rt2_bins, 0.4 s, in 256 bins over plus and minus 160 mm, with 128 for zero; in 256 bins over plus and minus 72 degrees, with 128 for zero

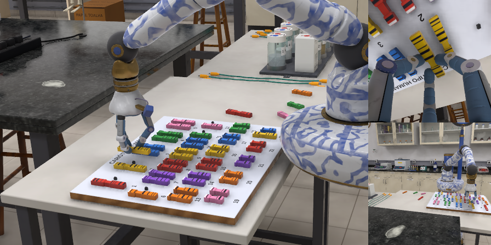R 565 224 919, 1 -1 -100, 86 51 0, 18, tips 0 -17 146, 16 9 146, -15 8 145. Base. Camera -136 1452 1506, 38 -85 -35, -92 -39 -5

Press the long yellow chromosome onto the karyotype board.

0 128 128 128 128 128 128 248 128 128 128 128 128 128 128 128 128 128 127 128
